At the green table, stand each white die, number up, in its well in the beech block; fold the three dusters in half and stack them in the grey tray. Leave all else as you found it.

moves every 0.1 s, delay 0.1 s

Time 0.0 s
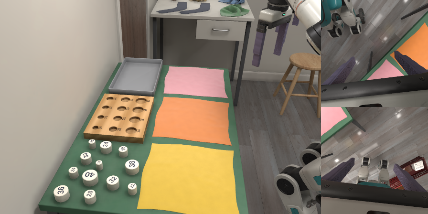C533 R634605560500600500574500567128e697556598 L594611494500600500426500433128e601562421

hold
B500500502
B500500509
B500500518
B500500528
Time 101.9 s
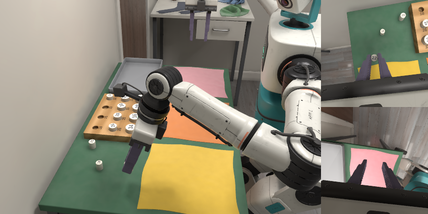C533 R543621565498600491599500488050e607571609 L479640395466594504513500599021e561597354

L488500538
L486500541
L485501543
L485500544
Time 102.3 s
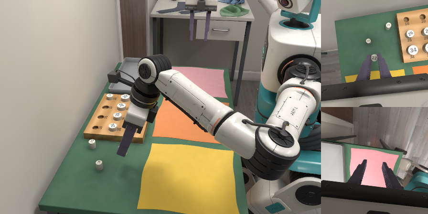C533 R543621565498600491599500488050e607571609 L474640413466594504513500599021e548597362

L485500546
L484500547
L484500547e471496533
L485500547e474495534
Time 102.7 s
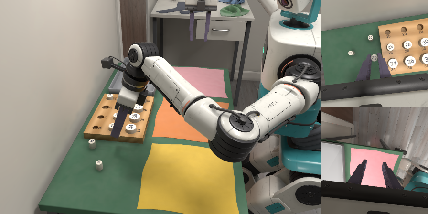C533 R543621565498600491599500488050e607571609 L467640433467594504513500599021e533596376

L485500546
L485500544
L486499542
L487500539
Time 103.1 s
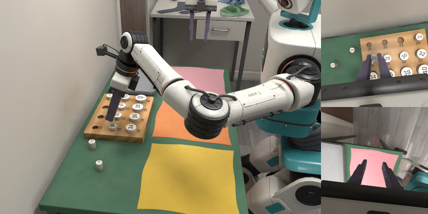C533 R543621565499600491599500488050e607571608 L460640453467594504512500599021e523595393

L488500536
L489500532
L491500528
L492500523
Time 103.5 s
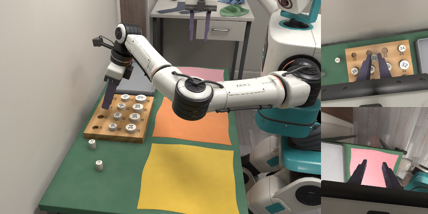C533 R543621565498600491599500488050e607571608 L455640468467594504513501599021e519594407

L494502518
L496505512
L498509506
L499511502
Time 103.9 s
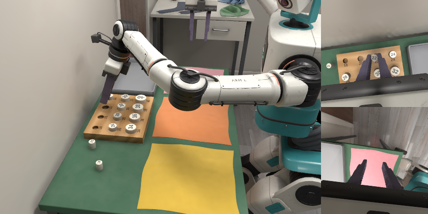C533 R543621565498600491599500488050e607571608 L452642475466594504513500599021e518594413

L500510501
L500507500
hold
hold
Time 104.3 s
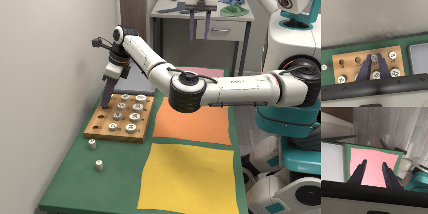C533 R543621565498600491599500488050e607571609 L452645476466594504513500599021e518596412

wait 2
L500501500
L500503500
L500504500
L500504500
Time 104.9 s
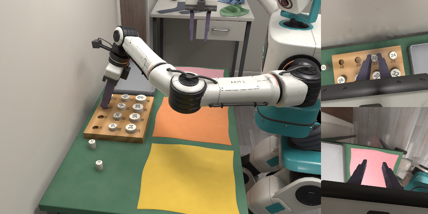C533 R543621565499600491599500488050e607571609 L452646476466594504513500599021e518596412

L500503500
L500502500
hold
hold
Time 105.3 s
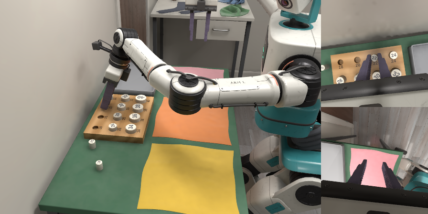C533 R543621565498600491599500488050e607571609 L452647476466594504513500599021e518597412

hold
L500500500500500500514
L500500500500500500508
hold
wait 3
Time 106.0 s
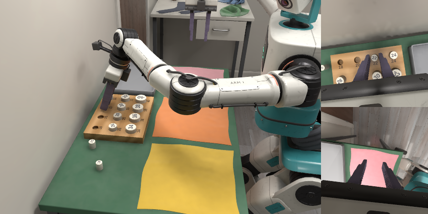C533 R543621565498600491599500488050e607571609 L452647475466594504513500599029e518597412

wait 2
L500496500
L500492500
L500487499
L499485496
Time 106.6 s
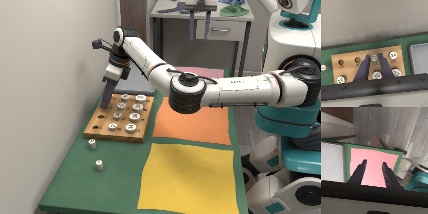C533 R543621565498600491599500488050e607571609 L452645475466594504513500599029e518595412

L499487487
L498491476
L497495465
L497498458
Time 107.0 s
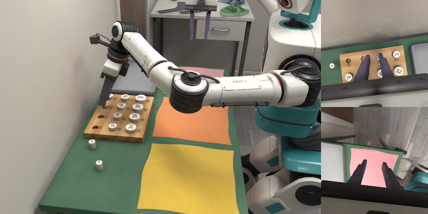C533 R543621565498600491599500488050e607571609 L452640468466594504513500599029e519594405

L497500452
L496501449
L496501450
L497501453
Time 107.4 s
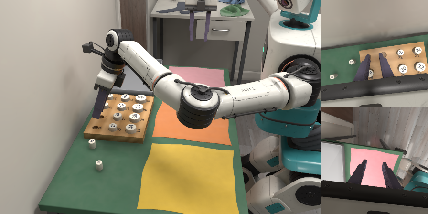C533 R543621565498600491599500488050e607571609 L450640446466594504513500599029e525595390

L497503460
L497507468
L498511480
L499514490
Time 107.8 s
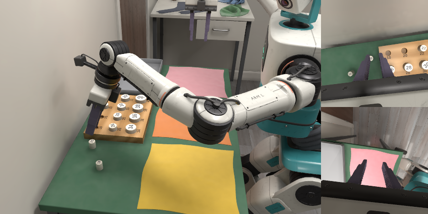C533 R543621565498600491599500488050e607571609 L449642430466594504513500599029e529597382

L500515496
L500515499
L500514500
L500512500
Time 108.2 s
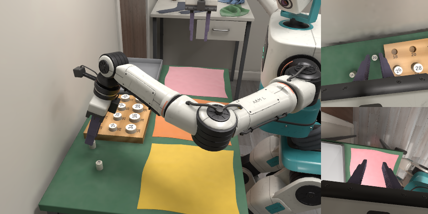C533 R543621565498600491599500488050e607571609 L449648429466594504513500599029e530599381

L500509500
L500506500
hold
hold
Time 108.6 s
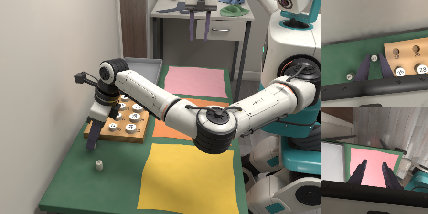C533 R543621565498600491599500488050e607571609 L449652429466594504513500599029e530600380

hold
L500500500500500500485
hold
hold
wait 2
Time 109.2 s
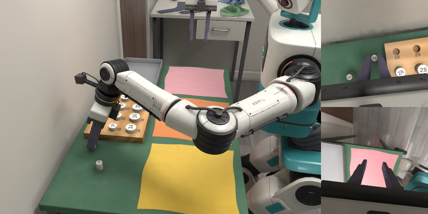C533 R543621565498600491599500488050e607571609 L449652429466594504513500599019e530600380

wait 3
L500496500
L500492500
L500486500
L500482501e498491501
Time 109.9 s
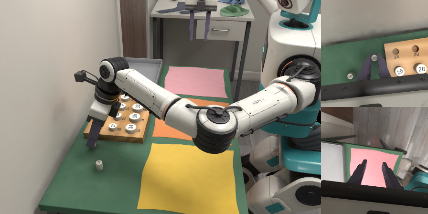C533 R543621565499600491599500488050e607571609 L449649429466594504513500599019e530599381

L500481503e497490504
L500482508e497490506
L501486518e493493511
L501490528
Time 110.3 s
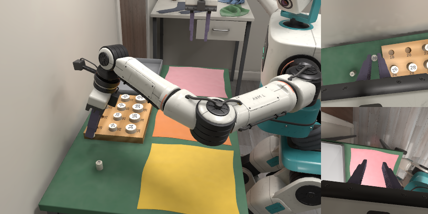C533 R543621565499600491599500488050e607571609 L449641433466594504513500599019e528595384

L502495536
L502499540
L502500541
L502501539
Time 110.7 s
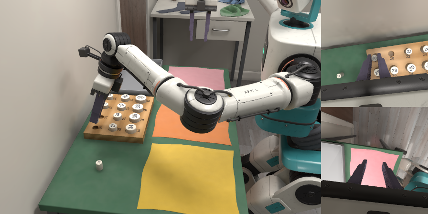C533 R543621565499600491599500488050e607571609 L450640450466594504513501599019e523594394

L501503532
L501505524
L501509513
L500511505
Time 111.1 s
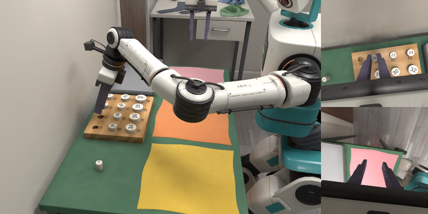C533 R543621565499600491599500488050e607571609 L450642460466594504512501599019e520595401

L500509501
L500507500
hold
L500501500
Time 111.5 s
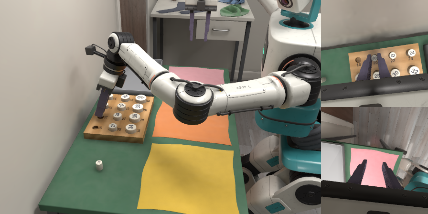C533 R543621565498600491599500488050e607571609 L450645461466594504513500599019e520596401

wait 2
L500500500
L500501500
L500503500
L500504500
L500504500
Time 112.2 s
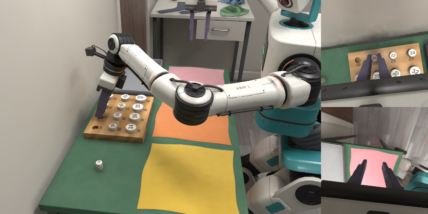C533 R543621565499600491599500488050e607571609 L450646461466594504513500599019e520597401

L500503500
L500502500
hold
hold
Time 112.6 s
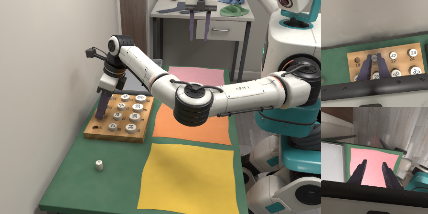C533 R543621565499600491599500488050e607571609 L450647461466594504513500599019e520597401

hold
L500500500500500500515
L500500500500500500508
hold
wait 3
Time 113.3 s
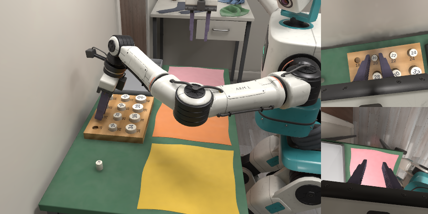C533 R543621565498600491599500488050e607571609 L450647461466594504513500599027e520597401

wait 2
L500496500
L500492500
L500487499
L501485497
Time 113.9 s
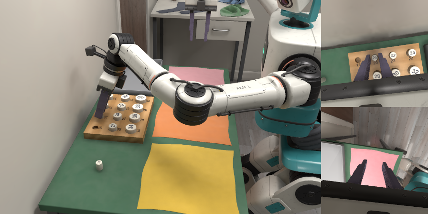C533 R543621565499600491599500488050e607571609 L450644461466594504513500599027e520596401

L502487489
L503491479
L504495468
L505498461
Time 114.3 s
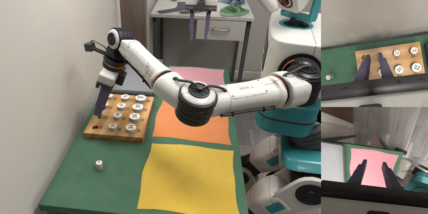C533 R543621565499600491599500488050e607571609 L452640452466594504513500599027e523595394

L506500455
L507500451
L507501448
L507501448
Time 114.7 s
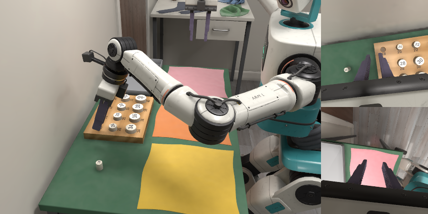C533 R543621565498600491599500488050e607571609 L455640431466594504513500599027e531596379

L507500452
L506501456
L505504463
L504508471
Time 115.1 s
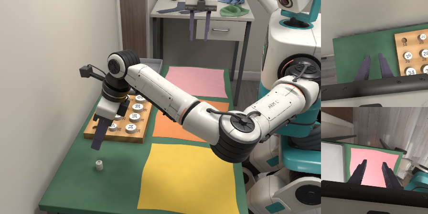C533 R543621565498600491599500488050e607571609 L457640411466594504513500599027e541597368

L503511482
L501513491
L501514496
L500515499
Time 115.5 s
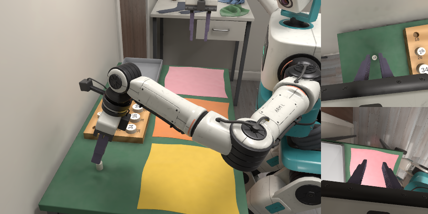C533 R543621565499600491599500488050e607571609 L458646406466594504513500599027e544598365

L500514500
L500512501
L500509500
L500507500
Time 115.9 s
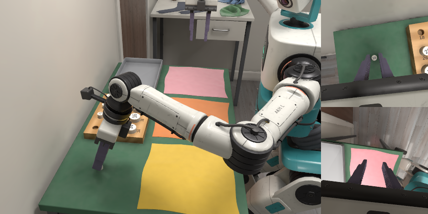C533 R543621565498600491599500488050e607571609 L458651406466594504513500599027e545600365

hold
hold
hold
L500500500500500500485
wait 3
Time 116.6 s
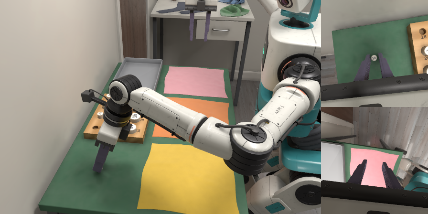C533 R543621565498600491599500488050e607571609 L458652406466594504513500599027e545600365

hold
hold
hold
L500500500500500500495
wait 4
L500496500
L500492500
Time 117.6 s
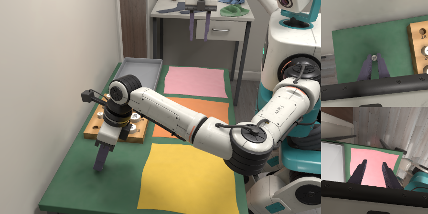C533 R543621565499600491599500488050e607571609 L458652406466594504513500599017e545600365

L500487500
L500483500
L499481503
Re501500500 L498482508e494492505
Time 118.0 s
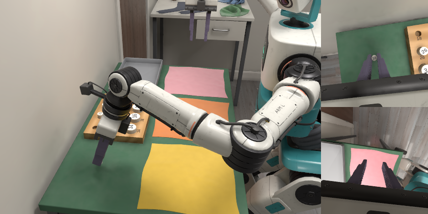C533 R543621565498600491599500488050e607571609 L458645406466594504513500599017e544598366

L496487516
L494490525
L492495534
L490499539
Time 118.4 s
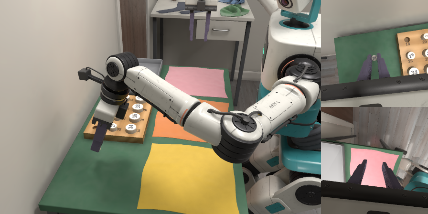C533 R543620565498600491599500488050e607571608 L456640417466594504513500599017e537596372

L489501542
L490500544
L490500541
L491500537
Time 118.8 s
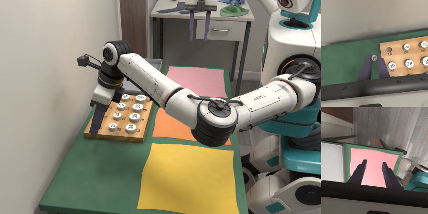C533 R543621565498600491599500488050e607571608 L451640435466594504513501599017e528596384

L493503530
L495505522
L497508512
L499510505
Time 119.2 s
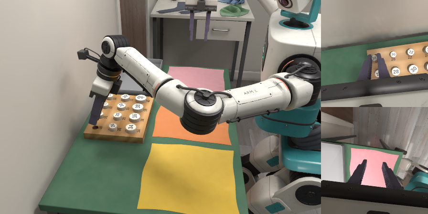C533 R543621565498600491599500488050e607571608 L449642445466594504513501599017e524596392

L500510501
L500507500
hold
L500501500
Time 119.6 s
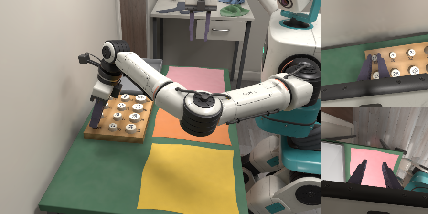C533 R543621565498600491599500488050e607571609 L449645446466594504513500599017e524597392

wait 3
L500501499
L500502499
L500503500
L500503500
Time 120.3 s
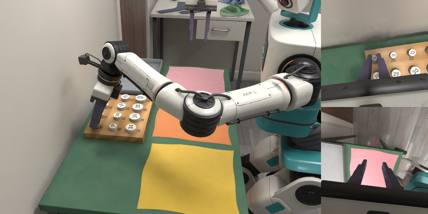C533 R543621565498600491599500488050e607571609 L448646446466594504513500599017e524598391

L500503500
hold
L500501500
hold
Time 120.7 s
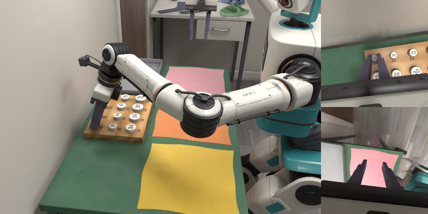C533 R543621565498600491599500488050e607571609 L448647446466594504513500599017e524598391

hold
hold
L500500500500500500515
L500500500500500500508
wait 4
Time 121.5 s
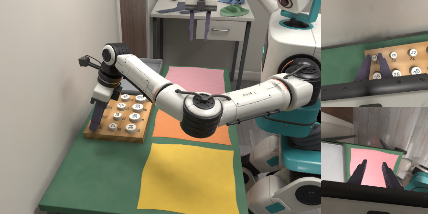C533 R543621565498600491599500488050e607571609 L448647446466594504513500599025e524598391

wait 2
R500500500500500500508 L500496500500500500533
L500491500
L500485500
L500482500
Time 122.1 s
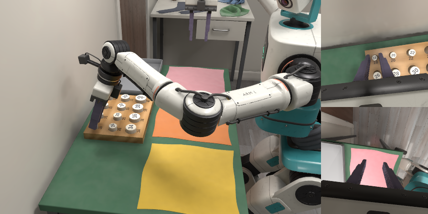C533 R543621565499600491599500488058e607571609 L449644446466594504513500599050e524597392

L502481502500501500500
L505484504500503499500
L509490507499504499500
L511495508499506499500
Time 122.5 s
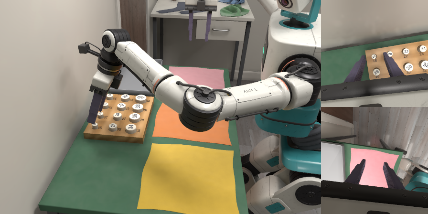C533 R543621565499600491599500488058e607571609 L451637447467594505516501599058e524594393

L514499511499508499500
L518500513499509499500
L521500515498510499500
L523500516498511499500
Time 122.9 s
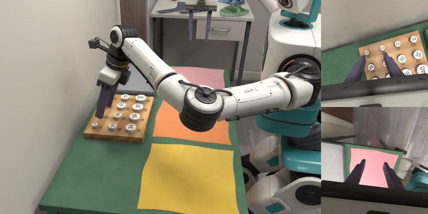C533 R543621565499600491599500488058e607571609 L458636453469595507530503595058e524594392

L525500519498513498500e501496499
L527501520498514497500
L528500522498514498500
L530500523498515498500
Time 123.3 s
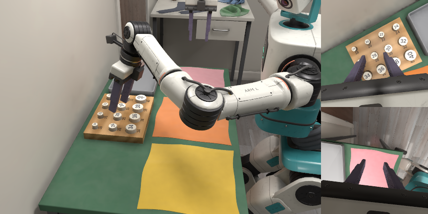C533 R543621565499600491599500488058e607571608 L470636462473596510548505587058e524593392

L532500523498516497500
L532500524498517497500
L533500525497517497500
L534501525497517498500
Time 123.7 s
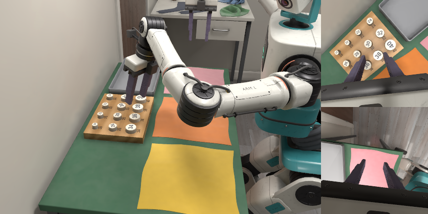C533 R543621565499600491599500488058e607571608 L484636472479597512569506572058e522592396

R500501500 L534500525498518498500
R500503499 L534500525498518497500
R500505499 L534500526497517497500
R499508500 L534500526497517497500
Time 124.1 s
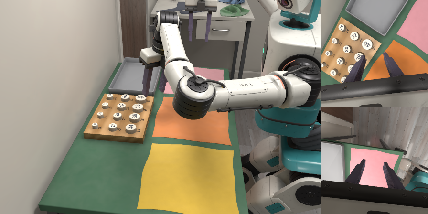C533 R543622565499600491599500488058e607571609 L499637484486598513586506551058e520592404

R499510499 L533500525498517498500
R499511498 L532500524498517498500
R499513498 L531500523498516498500
R499515499 L530500522498515497500
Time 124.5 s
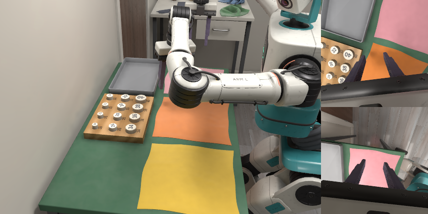C533 R543627564499600491599500488058e606573609 L514637494492599512596505527058e518591414

R499516498 L529500521498514498500
R499516498501500500500 L527500520498514498500
R499517498 L525502519498513498500
R499518498 L522504517498511498500
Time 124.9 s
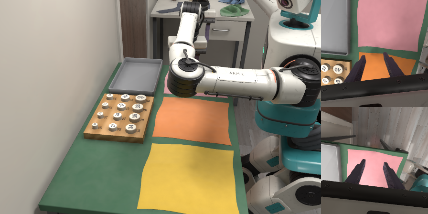C533 R542634563499600492599500488058e605576610 L526637503497599510600503506058e517590425

R500518498 L520507515499510499500
R500518498 L518510513499509499500
R499518498 L515512511499507499500
R499517499 L511514509499506499500
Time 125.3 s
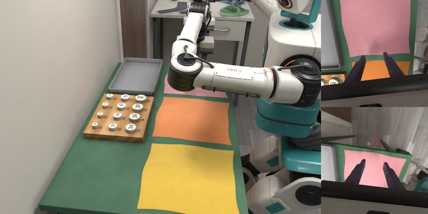C533 R542642563499600492599500487058e605579610 L533641509500600508600501492058e517592433

R499515499 L507515505500504499500
R500514500e499502500 L504515503500502499500
R500514500 L502515501500501500500
R500512500 L501514501
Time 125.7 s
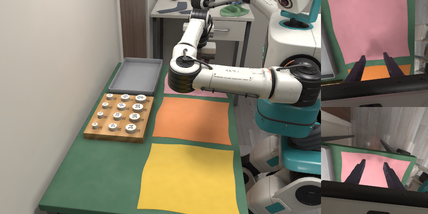C533 R542649562499600492599500488058e604581611 L536648511501600507599500488058e517595435

R500510500 L500512500
R500508500 L500510500
R500506500 L500508500
R500504500 L500505500
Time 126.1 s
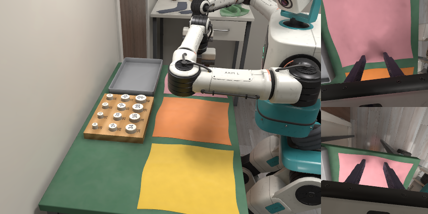C533 R542652562499600492599500488058e604582611 L536652511501600507599500488058e517598434

hold
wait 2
R501501500 L500501500
R503502500 L500502500
R503503499 L501504500
